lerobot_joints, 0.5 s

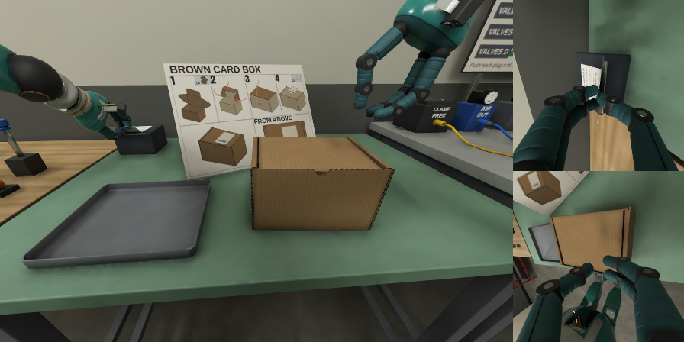R joints 71 55 -38 90 -83 91 -45, 509 -157 206, -2 44 -90, 3 -90 -44, 14, tips 0 -16 146, 12 14 146, -12 15 146. L joints 85 64 -100 67 -139 19 -103, 729 427 100, 81 8 -58, -58 -5 -81, 0, tips 0 6 144, 12 -7 145, -12 -6 146. Torso joints 474. Base. Head 3 29. Camera 200 5 253, 88 4 -48, 5 -100 0
{"right_j1.pos": 70.8, "right_j2.pos": 55.2, "right_j3.pos": -38.2, "right_j4.pos": 90.3, "right_j5.pos": -82.8, "right_j6.pos": 91.1, "right_j7.pos": -45.1, "right_grip.pos": 11, "right_thumb_x.pos": 0.0, "right_thumb_y.pos": -15.8, "right_thumb_z.pos": 145.7, "right_index_x.pos": 11.5, "right_index_y.pos": 14.4, "right_index_z.pos": 146.2, "right_middle_x.pos": -11.5, "right_middle_y.pos": 15.3, "right_middle_z.pos": 146.2, "left_j1.pos": 84.6, "left_j2.pos": 64.3, "left_j3.pos": -100.2, "left_j4.pos": 66.7, "left_j5.pos": -139.4, "left_j6.pos": 19.1, "left_j7.pos": -103.1, "left_grip.pos": 0, "left_thumb_x.pos": 0.0, "left_thumb_y.pos": 5.8, "left_thumb_z.pos": 143.6, "left_index_x.pos": 11.5, "left_index_y.pos": -6.8, "left_index_z.pos": 145.3, "left_middle_x.pos": -11.5, "left_middle_y.pos": -5.6, "left_middle_z.pos": 146.5, "t1.pos": 474.4, "forward.pos": 0.0, "left.pos": 0.0, "turn_left.pos": 0.0, "pan.pos": 2.8, "tilt.pos": 28.6}

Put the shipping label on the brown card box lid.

{"right_j1.pos": 70.6, "right_j2.pos": 55.1, "right_j3.pos": -38.4, "right_j4.pos": 90.0, "right_j5.pos": -82.8, "right_j6.pos": 91.1, "right_j7.pos": -45.4, "right_grip.pos": 11, "right_thumb_x.pos": 0.0, "right_thumb_y.pos": -15.7, "right_thumb_z.pos": 145.0, "right_index_x.pos": 11.5, "right_index_y.pos": 14.5, "right_index_z.pos": 146.2, "right_middle_x.pos": -11.5, "right_middle_y.pos": 15.5, "right_middle_z.pos": 146.1, "left_j1.pos": 90.5, "left_j2.pos": 79.8, "left_j3.pos": -98.7, "left_j4.pos": 96.3, "left_j5.pos": -145.3, "left_j6.pos": 33.9, "left_j7.pos": -96.4, "left_grip.pos": 0, "left_thumb_x.pos": 0.0, "left_thumb_y.pos": -5.2, "left_thumb_z.pos": 138.6, "left_index_x.pos": 11.5, "left_index_y.pos": 3.3, "left_index_z.pos": 140.6, "left_middle_x.pos": -11.5, "left_middle_y.pos": 6.5, "left_middle_z.pos": 140.9, "t1.pos": 475.4, "forward.pos": -0.1, "left.pos": 0.2, "turn_left.pos": 0.0, "pan.pos": 2.8, "tilt.pos": 28.6}
